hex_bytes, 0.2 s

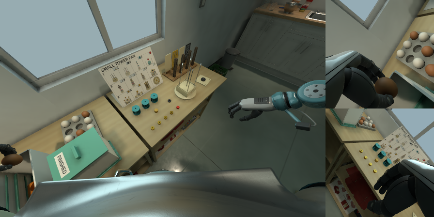R 336 422 249, -2 100 3, -89 -3 46, 25, tips 15 27 125, 21 67 125, 5 67 125. L -582 447 79, -14 99 3, 44 9 -89, 34, tips 15 -21 124, 21 -70 126, 4 -69 125. Base. Head -3 55. Camera 675, 0 82 58, 100 0 0

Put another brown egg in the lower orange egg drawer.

800800800800800800BBE8008008008008008008008008007689A89847CD7E06FECE2800800800800800800800800800800800800800800
